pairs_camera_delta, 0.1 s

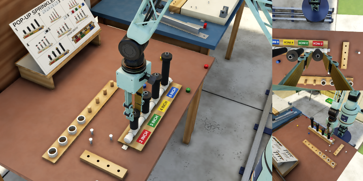R -8 85 1289, 0 72 69, -56 57 -60, 49. Camera 1109, 0 -72 -69

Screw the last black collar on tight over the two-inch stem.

position x=+0 y=+4 z=+3 grip=-6
